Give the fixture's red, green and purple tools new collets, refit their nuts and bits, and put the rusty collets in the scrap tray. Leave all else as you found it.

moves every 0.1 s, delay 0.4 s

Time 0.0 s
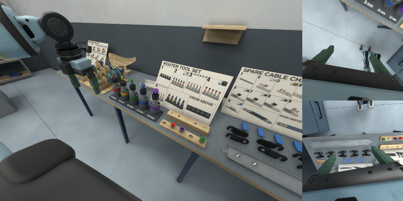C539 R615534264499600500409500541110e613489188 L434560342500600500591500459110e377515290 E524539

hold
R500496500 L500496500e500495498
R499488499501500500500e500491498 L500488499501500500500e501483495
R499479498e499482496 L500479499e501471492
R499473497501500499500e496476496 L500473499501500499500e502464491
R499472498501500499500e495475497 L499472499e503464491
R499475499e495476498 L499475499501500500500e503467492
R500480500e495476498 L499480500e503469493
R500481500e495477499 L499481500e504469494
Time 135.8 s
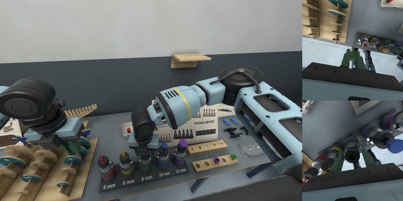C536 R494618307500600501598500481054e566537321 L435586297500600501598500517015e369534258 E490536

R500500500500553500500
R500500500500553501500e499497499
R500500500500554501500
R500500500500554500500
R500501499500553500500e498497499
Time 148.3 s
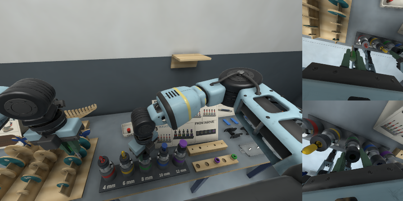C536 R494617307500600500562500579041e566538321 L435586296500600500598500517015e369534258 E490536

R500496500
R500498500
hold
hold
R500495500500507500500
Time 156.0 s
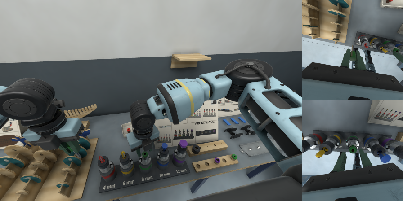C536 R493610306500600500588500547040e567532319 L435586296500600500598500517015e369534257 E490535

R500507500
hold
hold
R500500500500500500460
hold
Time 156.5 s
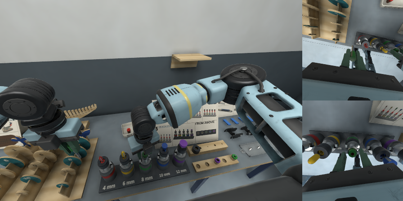C536 R494616306500600500588500547040e566535320 L435586296500600500598500517015e369534257 E490536

hold
hold
R500499500
R500490500
R500479500
R500475499e504484495
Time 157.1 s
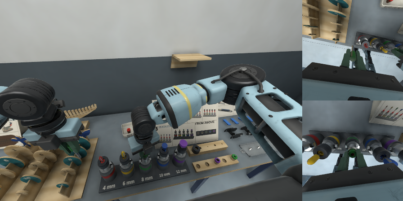C536 R494616306500600500588500547023e566535320 L435586296500600500598500517015e369534257 E490536

R500477499e503484495
R499485500e502491498
R500496500500500500500
hold
hold
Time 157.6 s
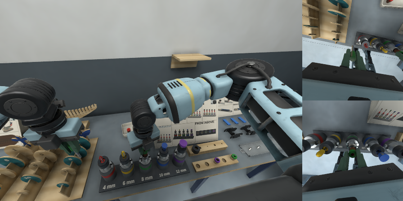C536 R494607307500600500588500547023e567532320 L435586296500600501598500517015e369534258 E490536

R497500508501501501500
R492500519503503502500
R487506530504505503500
R484513538504506503500e490510502
R483517542505506504500e488512503
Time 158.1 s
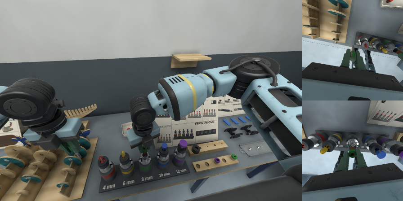C536 R493605307499600501588500547023e568529319 L435586296500600500598500517015e369534258 E490536

R482518543505506504500e487514503
R482520542505506504500e486517503
R482518543505505504500e485516502
R482518543505505505500e484518501
R482519542505506505500e483520501
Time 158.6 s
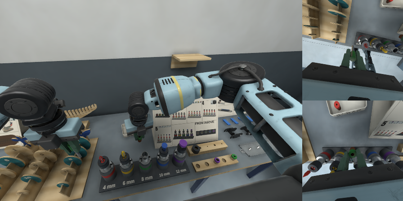C536 R485611326494599508593502538023e564533320 L435586296500600500598500517015e369534257 E490535

R483518543505506504500e480520499
R483520542504505504500e478522498
R482517542505505505500e476521496
R483517540505505505500e474523495
R486513533504504504500e477520494
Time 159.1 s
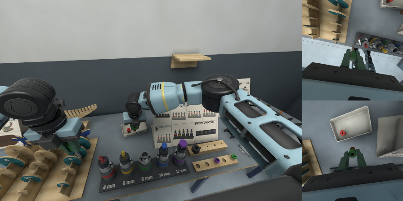C536 R475622349488598517596507528023e555543321 L435586296500600500598500517015e369534258 E490535

R490510523503503503500e481515494
R494505512
R498500504
hold
hold
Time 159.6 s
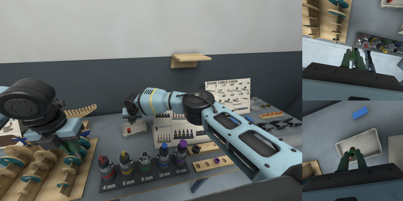C536 R466631369483595524597513520023e542556318 L435586296500600500598500517015e369534257 E490536

R500509500
R500519499
R500524499
R500523500
R500519500
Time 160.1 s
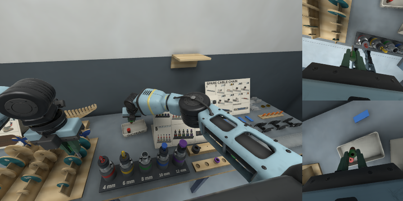C536 R465632372482595526597513519023e539558318 L435586296500600500598500517015e369534258 E490536

R500513500
hold
R500501500
hold
hold
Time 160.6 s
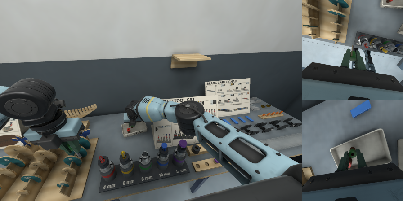C536 R465644371482595525597513519023e536566316 L435586296500600500598500517015e369534258 E490536

R500502500500500500515
R500502500500500500510
R500501500
hold
R500493500
R500484500
R500471500499501500505e507479506
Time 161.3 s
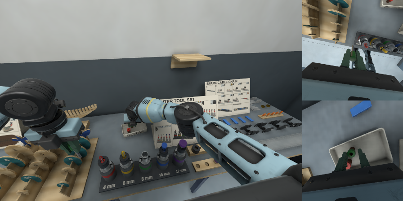C536 R465645371482595525597513519033e536567315 L435587296500600500598500517015e369534258 E490535

R500460499e507472506
R500452499498502499500e507470505
R500447499497502499500e505470503
R500447498497502499500e503471501
R500444499498502500500e501470499
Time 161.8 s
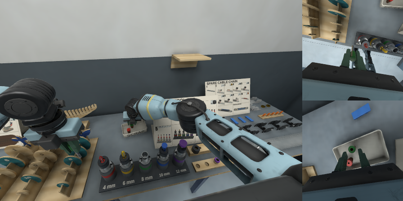C536 R465637371482595525597514519038e537562317 L435586296500600500598500517015e369534258 E490535

R502446498497502499500e501472497
R505447497497502499500e501473497
R515455494497503499500e514475500
R530466489497503499500e534476504
R542487484496503499500e548484506
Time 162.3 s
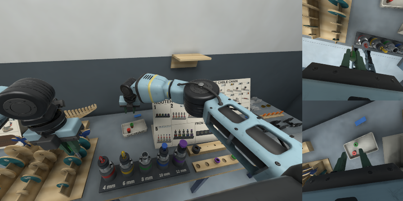C536 R465608371484596523598513515038e540545318 L435586296500600500598500517015e369534257 E490536

R549504482497503499500e554492504
R550513482498502499500e554498501
R549517482497502499500e551502499
R550520481497502498500e549504497
R550519482497502499500e548504493
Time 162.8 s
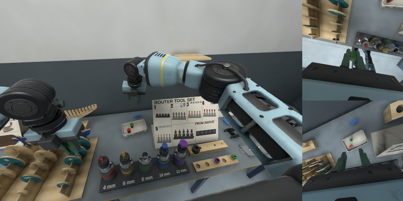C536 R478588366487598518599512509038e554532319 L435587296500600500598500517015e369534258 E490536

R549518482497502499500
R549518481497502499500
R550519481497502499500
R549518482498502498500
R549517482498502498500e539506480
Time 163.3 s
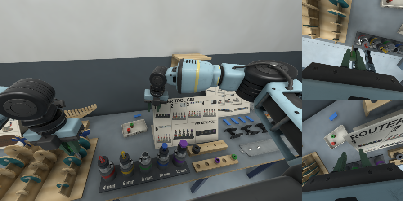C536 R506596356489598515599510504038e583532317 L435586296500600500598500517015e369534257 E490536

R549517482497503499500e540506476
R549517482497503499500e538509474
R549517482498502499500
R549518482498502499500
R549518482497502498500
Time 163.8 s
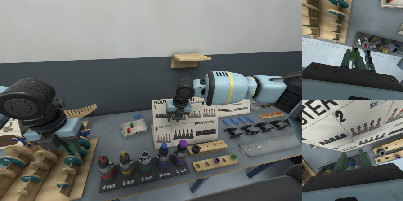C536 R533606346492599511600508500038e607537308 L435586296500600500598500517015e369534257 E490536

R549517482498502498500
R548517482498502499500
R548517482498502499500
R549517482498502498500
R549517482498502498500
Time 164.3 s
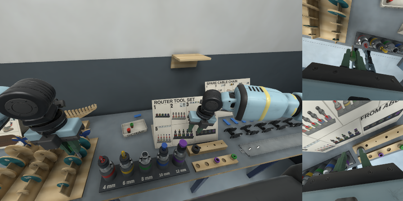C536 R560615337495600507600506495038e627543292 L435587296500600500598500517015e369534258 E490536

R549517482498502499500
R549517482498503499500
R548518482498503498500
R541519485498502498500
R530518489
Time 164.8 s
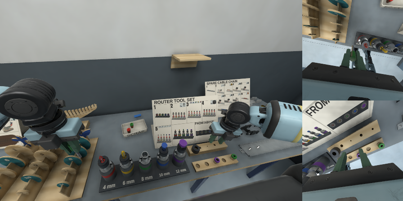C536 R588625327497600504600503491038e641551270 L435587296500600500598500517015e369534258 E490536

R517513494499501499500e501504490
R507506498e499504496
hold
hold
hold
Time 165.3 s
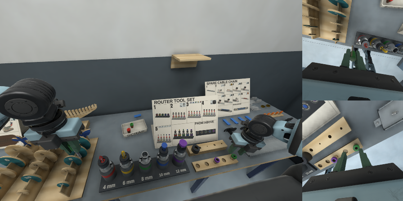C536 R611635319499600501599501487038e646554253 L435586296500600500598500517015e369534258 E490535

hold
R500508501
R501517501
R501519501
R501516501
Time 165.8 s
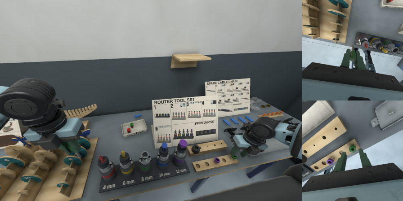C536 R613636318500600500599500486038e646555252 L435586296500600500598500517015e369534258 E490535

R500509501
R500503500
hold
R500500499500500500462
hold
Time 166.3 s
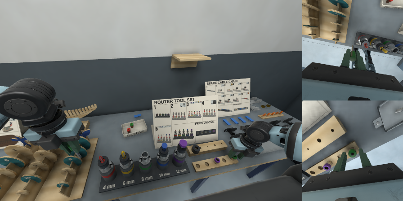C536 R613644318500600500599500487038e645555256 L435586296500600500598500517015e369534257 E490536

hold
hold
R500498500
R500489500
R500479500
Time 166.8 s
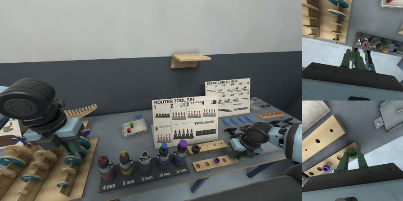C536 R613644318500600500599500486023e645555256 L435586296500600500598500517015e369534258 E490536

R500475500
R499476500
R500485500
hold
hold
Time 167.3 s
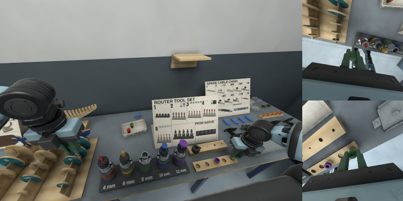C536 R613640318500600500599500486023e645555254 L435586296500600500598500517015e369534257 E490536

hold
R492492503
R484482507
R477472510
R471465513
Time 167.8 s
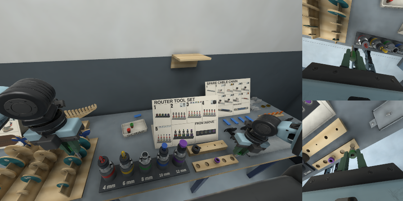C536 R613633318500600500599500486023e646555251 L435586296500600500598500517015e369534257 E490536

R468462514
R467462513
R464465510
R461468508
R457473503
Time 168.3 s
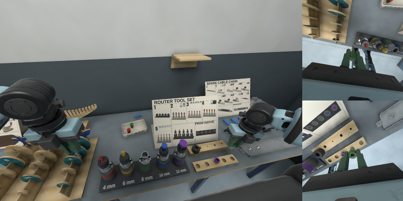C536 R602620323500600501599500486023e645553258 L435586296500600500598500517015e369534258 E490536

R454478498
R452484494e483485530
R451488491e480484531
R450490489e478484531
R450491488
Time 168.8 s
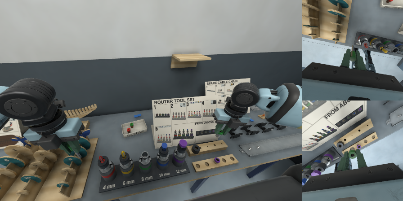C536 R580602327500600500599500486023e639547273 L435586296500600500598500517015e369534258 E490536

R451491488
R451492489
R450492488e462484530
R450491488e459483528
R450491489e456485526
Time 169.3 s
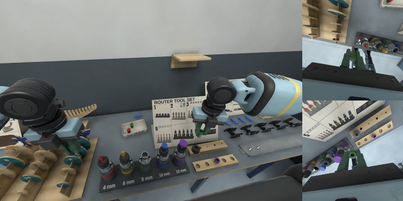C536 R553596321500600501599500486023e627538291 L435586296500600500598500517015e369534258 E490536

R451492489e454488524
R451490489e453488520
R451492489e451489516
R450498488e450492513
R453507489e451499511
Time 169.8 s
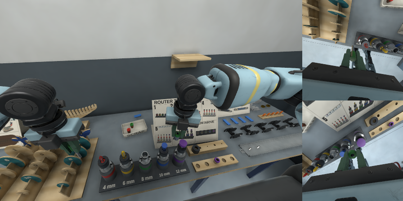C536 R525592314500600500599500486023e605530308 L435587296500600500598500517015e369534258 E490535

R463524492500500500500e460509510
R475537495
R488536497
R497528499
R501515500
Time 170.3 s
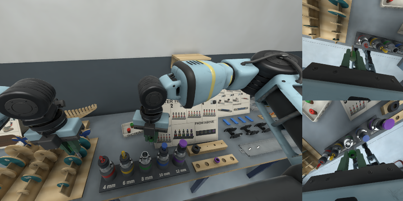C536 R498592308500600500599500486023e578526317 L435587296500600500598500517015e369534258 E490536

R501505500
hold
hold
R500507501
R501514501
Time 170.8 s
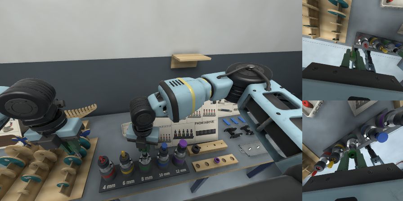C536 R493606307500600500599500486023e568534320 L435586296500600500598500517015e369534258 E490536

R500516501
R500515500
R500515500e497505501
R500513500
R500507500
hold
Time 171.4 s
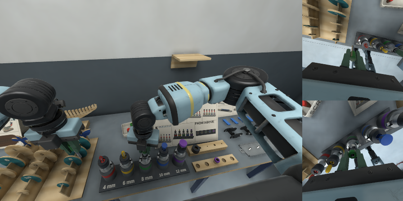C536 R493611307500600500599500486023e568537320 L435587296500600500598500517015e369534258 E490536

hold
R500501500500500500515
hold
hold
hold
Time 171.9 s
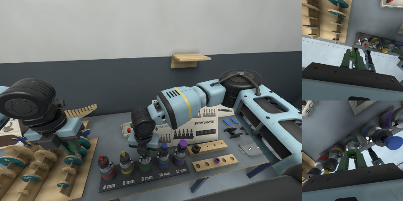C536 R493616307500600500599500487023e567539321 L435586296500600500598500517015e369534258 E490536

R500495500
R500488500
R502477501500497500520
R507465501500492500500
R517462504500488500500
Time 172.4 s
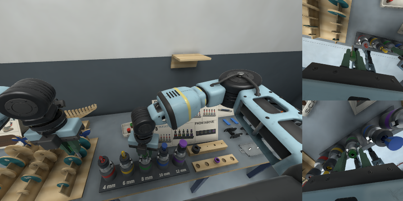C536 R493617307500600500599500487038e567539321 L435587296500600500598500517015e369534258 E490536

R531469508500486500500e535484492
R542481511500485500500e545491490
R547493512500486500500e549501487
R549500513500488500500e550506484
R549503513500489499500e549508481
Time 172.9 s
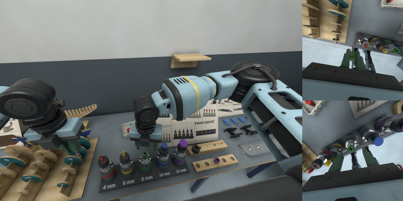C536 R497602308500600500600500497058e573532319 L435586296500600500598500517015e369534258 E490536

R549505513500489499500e546511479
R549503514500488500500e545509475
R550504513499488500500
R549504513500488500500
R548508513501488499500
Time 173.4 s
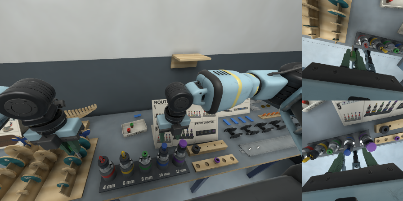C536 R523598315500600501597500522058e600533311 L435587296500600500598500517015e369534258 E490536

R545515512500487499500
R538526511500486499500
R528538508500485500500e513513486
R517545505501486500500
R507548503501488500500
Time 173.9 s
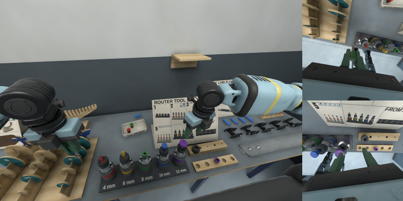C536 R550601323499600500590500544058e623539296 L435586296500600500598500517015e369534258 E490536

R502544501500490499500
R500534500500492499500
R499521500501495500500
R500508500
R500501500
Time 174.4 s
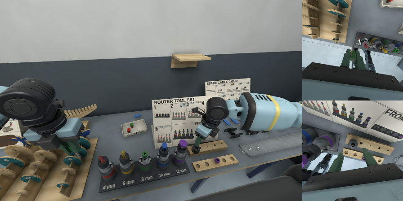C536 R563622326499600500575500566058e629548289 L435586296500600500598500517015e369534258 E490536

hold
hold
R500510500
R500521500
R500525500
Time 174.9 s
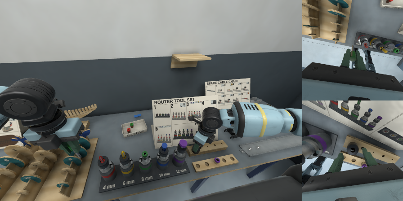C536 R563632326500600500569500572058e628551291 L435586296500600500598500517015e369534258 E490536

R500521501
R500512500e497501503
hold
R500500500
R500501500500500500460
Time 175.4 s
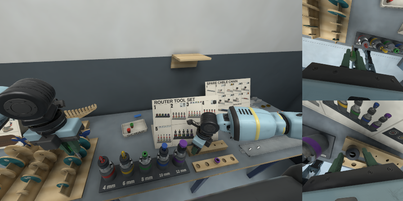C536 R563640326500600500569500572058e627554293 L435586296500600500598500517015e369534257 E490536

R500500500500500500460
R500500500500500500460
R500500500500500500460
R500498500500500500490
R500490500500500500490
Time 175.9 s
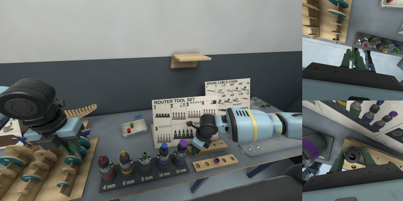C536 R563643327500600501570500572045e626555294 L435586296500600500598500517015e369534258 E490536

R500481500500500500490
R500477500
R500479499
R499487500
hold
